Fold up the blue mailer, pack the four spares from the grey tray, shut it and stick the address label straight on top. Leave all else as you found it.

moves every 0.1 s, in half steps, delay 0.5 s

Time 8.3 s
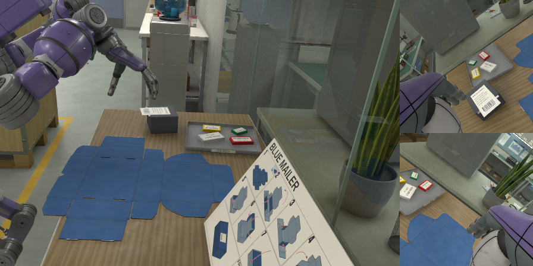C525 R462588498500600500599500513096t515488623i521606624m504606625r487607622e406577437 L423589594500600500401500487096t515512623i521394624m504394625r487393622e358577643

hold
Lm500502500
Li498500500m500519499r500511501
Li496500500m500544485r500542494
Li495500500m501556462r502564467
Lm502543456r503552448
Li498500500m502519468r503525455
Lr501503475
Lm501501494r500500492
Lm500500495r500500496
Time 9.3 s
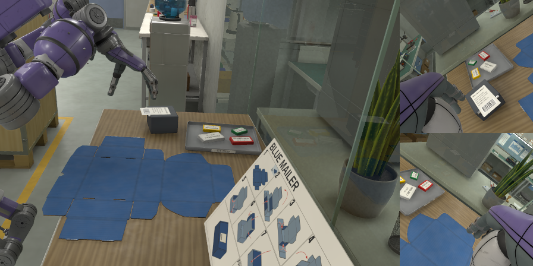C525 R462588498500600500599500513096t515488623i521606624m504606625r487607622e406577437 L423589594500600500401500487087t515512623i518395624m504426618r487421621e358577643

Rm500498500
Ri498500500m500481499r500489501
Ri496500500m500456485r500458494
Ri495500500m502444462r502436467
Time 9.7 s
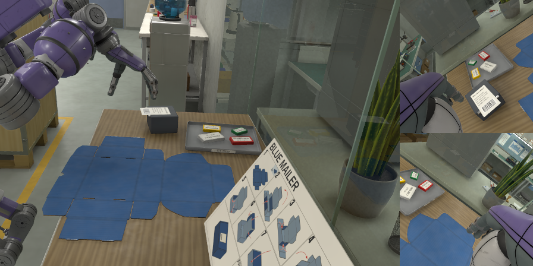C525 R462588498500600500599500513096t515488623i521606624m504606625r487607622e406577437 L423589594500600500401500487072t515512623i516395624m506456579r490460569e358577643

Rm502457456r503448447
Ri498500500m502481468r502476456
Rr501496478
Rm500499494r500499493
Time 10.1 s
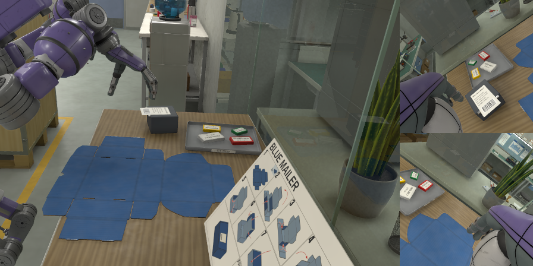C525 R462588498500600500599500513096t515488623i520606624m504595625r487600622e406577437 L423589594500600500401500487072t515512623i516395624m506456574r490460566e358577643

Rm500500495r500500495
R500494500 L500494500e504504501
R498480501e501490504 L498482501e518506497
R498464501e502478506 L498464499e525498493
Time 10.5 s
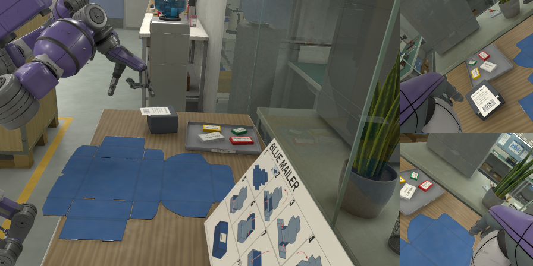C525 R462588498500600500599500513071t515488623i516604624m506544580r490540572e406577437 L423589594500600500401500487072t515512623i516395624m506456574r490460566e358577643

R498452501e500466506 L499452498e526488490
R499442498499500498500e498456509 L500442500e527480486
R500446500e498458507 L500448500e523478487
R500450500e498458507 L500450500e518476489
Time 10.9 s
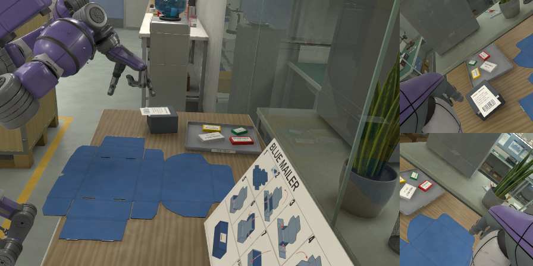C525 R462586498500600500599500513072t515488623i516605624m506544575r490540567e406576437 L423587594500600500401500487072t515512623i516395624m506456574r490460566e360578643

R500458500e497460505 L500458500e514476490
R502462499e497462503 L500460500e512478490
R502464499e497462503 L502462499e516478489
R502466499e496464501 L502466499e513482488
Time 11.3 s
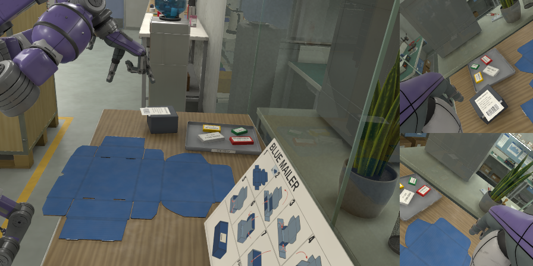C525 R462577498501600500599499513072t515488623i516605624m506544574r490540566e406570439 L423578594500600500401500487072t515512623i516395624m506456574r490460566e364575641

R502478499501500502500e498472501 L502480499e512492492
R502496501 Le510506493
hold
hold
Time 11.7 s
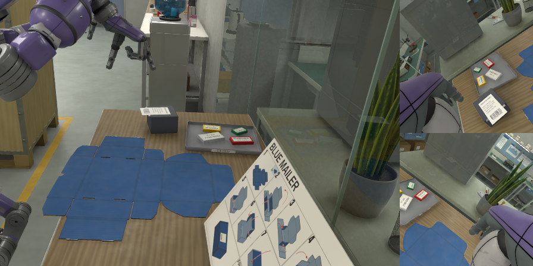C525 R462568498501600500599499513072t515488623i516605624m506544574r490540566e406562440 L423569594500600500401500487072t515512623i516394624m506456574r490460566e367570639

L500498500
hold
B500499499
B500494497
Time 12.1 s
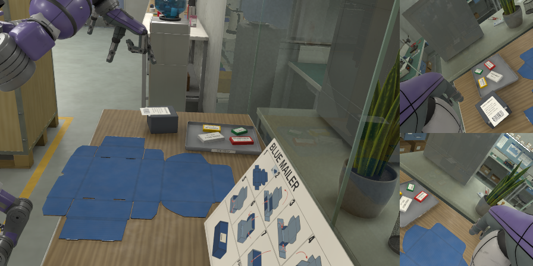C525 R462565499500600500599500513072t515488623i516605624m506544574r490540566e405556440 L423566594500600500401500487072t515512623i516394624m506456574r490460566e370568637

B501486493
B501478489
B501472485
B501468483
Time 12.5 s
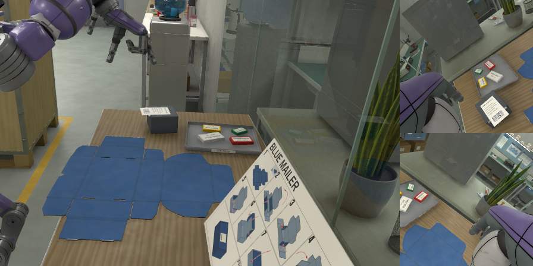C525 R462565498500600500599500513072t515488623i516605624m506544574r490540566e405556440 L423566594500600500401500487072t515512623i516394624m506456574r490460566e370569637

B502465482
R499500498 B502465482
B502467483
B501471485
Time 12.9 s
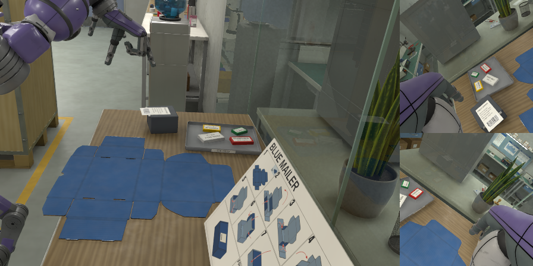C525 R463564489500600500599500511072t515488623i516605624m506544574r490540566e405556434 L426566585500600500401500489072t515512623i516394624m506456574r490460566e373569631

B501477488
B501484491
B501492496
hold
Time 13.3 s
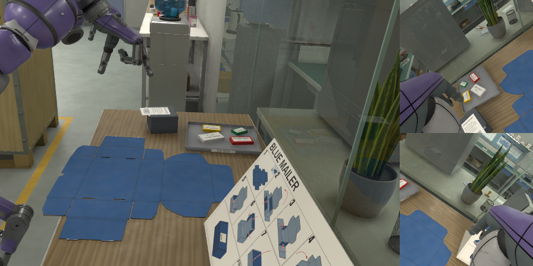C525 R463565467500600500600500506072t515488623i516605624m506544574r490540566e403556416 L431566565500600500400500494072t515512623i516394624m506456574r490460566e381569614

hold
hold
hold
hold
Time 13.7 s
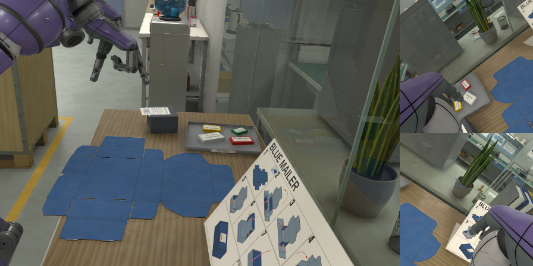C525 R463565454500600501600500503072t515488623i516605624m506544574r490540566e400556403 L434565553500600500400500497072t515512623i516394624m506456574r490460566e386569602

hold
hold
hold
R499502502502500501500
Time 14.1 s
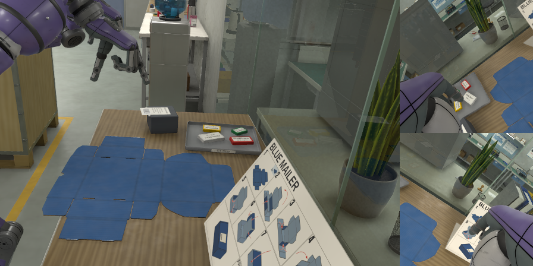C525 R463564454500600500600500503072t515488623i516605624m506544574r490540566e400556402 L434566553500600500400500497072t515512623i516394624m506456574r490460566e386569601

R498508509505498503500
R497514518510496506500
R496518528515494508500e499504498
R492522538520492513500e499504498
R488526545527490515500e498512494
R484530552532490518500e501516496
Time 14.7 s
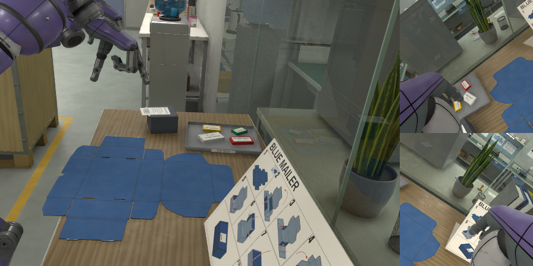C525 R463565454500600501600500503072t515488623i516605624m506544574r490540566e400556402 L434566553500600500400500497072t515512623i516394624m506456574r490460566e386569601

R479530558538492523500e501516496
R473526566545492527500e501516496
R468522569550494531500e498522492
R466514570556498536500e500526492
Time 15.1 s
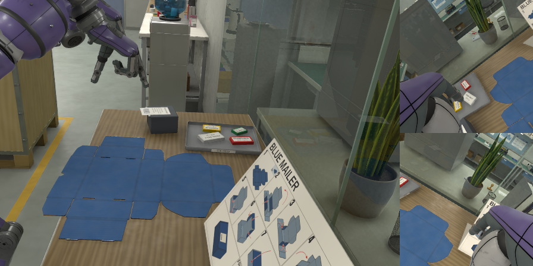C525 R461569461492599512599507508072t515488623i516605624m506544574r490540566e401558402 L434565553500600500400500497072t515512623i516394624m506456574r490460566e386569601

R468502569560502543500e500526494
R469492567564506549500e500530494
R476478563568510556500e498530492
R486466554569514561500e495528491
